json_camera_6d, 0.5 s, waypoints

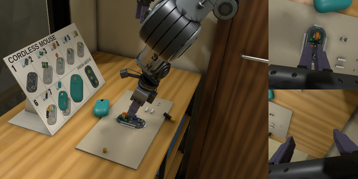R 29 -318 1249, -13 90 41, -18 -43 89, 94. L -5 77 1016, -38 73 58, 36 -46 81, 13. Base. Camera 646, 5 -86 -51
{"right": {"position": [0.029, -0.318, 1.249], "rotation": [-0.975, -0.042, -0.220, -0.182, -0.425, 0.887], "gripper": 0.094}, "left": {"position": [-0.005, 0.077, 1.016], "rotation": [-0.854, -0.512, 0.088, 0.359, -0.459, 0.812], "gripper": 0.013}, "base": [0.000, 0.000, 0.000]}

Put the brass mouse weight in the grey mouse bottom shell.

{"right": {"position": [0.029, -0.318, 1.249], "rotation": [-0.975, -0.042, -0.220, -0.182, -0.425, 0.887], "gripper": 0.094}, "left": {"position": [-0.085, 0.148, 0.895], "rotation": [-0.920, -0.382, -0.087, 0.127, -0.500, 0.857], "gripper": 0.027}, "base": [0.000, 0.000, 0.000]}
